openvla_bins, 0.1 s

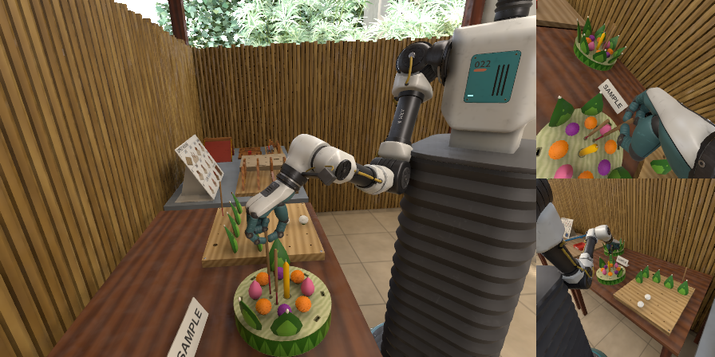R -7 143 577, -3 96 27, -92 8 -38, 0, tips 17 35 106, 19 53 108, 7 43 69, -10 41 61, -22 40 55. Base. Camera 493, -4 -94 -33

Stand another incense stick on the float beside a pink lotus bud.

128 129 128 128 128 128 2 128 128 128 128 128 128 128 128 128 128 128 128 128 128 128 128 128 128
